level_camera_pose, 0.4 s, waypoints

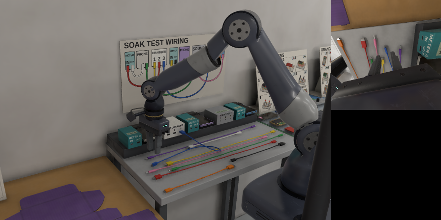R -35 520 988, 0 100 0, -68 0 73, 29. Base. Camera 591, 0 35 94, 100 -1 0
R491630497500600500432500573029 B500500500

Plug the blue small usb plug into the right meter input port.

R491629497500600500432500573040
